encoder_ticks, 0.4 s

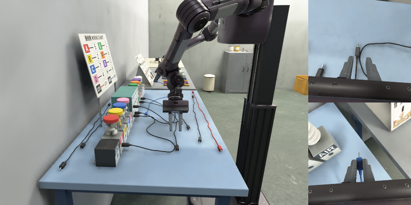R joints 4 66 -29 82 -27 -31 -82, 501 -534 102, 48 -28 -84, -50 -86 0, 13. L joints 77 33 -130 93 -75 -28 70, 368 336 78, -1 55 -84, 100 2 0, 28. Torso joints 914. Base. Camera 407 1150 462, 6 -95 -31, -100 -6 0
2095,2794,1722,2982,1740,1700,1118,13,2922,2428,570,3102,1196,1735,2850,28,914,0,0,2048

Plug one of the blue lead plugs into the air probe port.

2144,2784,1675,2958,1743,1806,959,0,2922,2428,570,3102,1196,1735,2850,28,914,0,0,2048
